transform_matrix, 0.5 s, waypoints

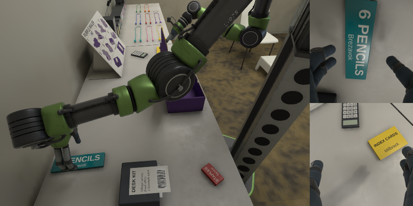R 524 -221 116, 61 -2 -79, -2 -100 2, 126, tips 0 -76 145, 12 74 147, -12 74 147. L 516 606 59, 0 0 -100, 52 -85 0, 85, tips 0 52 146, 12 -51 147, -12 -51 147. Base. Camera 118 757 571, 34 -65 -68, -90 -43 -3
right matrix: 0.789 -0.016 0.614 0.524 -0.002 -1.000 -0.024 -0.221 0.615 0.018 -0.789 0.116; gripper: 0.126; thumb: 0.000 -0.076 0.145; index: 0.012 0.074 0.147; middle: -0.012 0.074 0.147
left matrix: 0.852 0.524 -0.001 0.516 0.524 -0.852 -0.001 0.606 -0.001 0.001 -1.000 0.059; gripper: 0.085; thumb: 0.000 0.052 0.146; index: 0.012 -0.051 0.147; middle: -0.012 -0.051 0.147
base: 0.000 0.000 0.000

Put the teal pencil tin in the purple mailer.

right matrix: 0.789 -0.016 0.615 0.524 -0.002 -1.000 -0.025 -0.221 0.615 0.018 -0.788 0.116; thumb: 0.000 -0.075 0.145
left matrix: 0.851 0.525 -0.001 0.515 0.525 -0.851 -0.001 0.612 -0.001 0.000 -1.000 0.043; gripper: 0.083; thumb: 0.000 0.049 0.146; index: 0.012 -0.049 0.147; middle: -0.012 -0.049 0.147
